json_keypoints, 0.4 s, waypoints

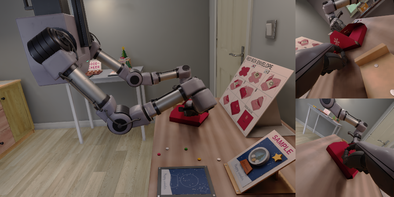R 529 -76 39, -6 33 -94, 10 94 33, 0, tips 33 78 95, 27 111 121, 5 40 64, -11 38 59, -27 37 54. L 603 126 -9, 7 -32 -94, 0 95 -32, 0, tips 33 -78 94, 26 -110 122, 5 -40 64, -11 -37 59, -27 -36 55. Base. Camera 315 -911 456, 3 94 -33, 99 -7 -10
{"right": {"points": [535.3, -116.4, 151.6, 527.6, -85.7, 35.4, 529.6, -66.9, 41.9], "thumb": [32.9, 78.2, 94.6], "index": [26.5, 111.0, 121.0], "middle": [5.0, 40.1, 64.0], "ring": [-11.2, 37.7, 59.0], "little": [-26.9, 36.6, 54.4]}, "left": {"points": [594.7, 165.0, 104.3, 603.3, 135.7, -12.2, 603.4, 116.7, -5.7], "thumb": [32.7, -77.9, 94.1], "index": [26.4, -109.6, 121.6], "middle": [5.0, -40.1, 63.7], "ring": [-11.2, -37.3, 58.7], "little": [-26.9, -36.4, 54.6]}, "base": [0.0, 0.0, 0.000]}

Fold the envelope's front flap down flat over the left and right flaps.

{"right": {"points": [535.7, -114.6, 132.4, 528.2, -84.3, 16.1, 530.3, -65.4, 22.6], "thumb": [33.1, 78.1, 94.5], "index": [26.5, 111.3, 121.3], "middle": [5.0, 40.1, 64.1], "ring": [-11.2, 37.8, 58.2], "little": [-26.7, 36.7, 54.5]}, "left": {"points": [599.9, 171.6, 105.3, 608.6, 142.4, -11.2, 608.6, 123.5, -4.7], "thumb": [33.2, -78.3, 94.2], "index": [26.4, -109.8, 121.4], "middle": [5.0, -40.8, 64.2], "ring": [-10.8, -36.7, 59.4], "little": [-26.6, -36.5, 54.5]}, "base": [-0.2, 0.0, 0.000]}
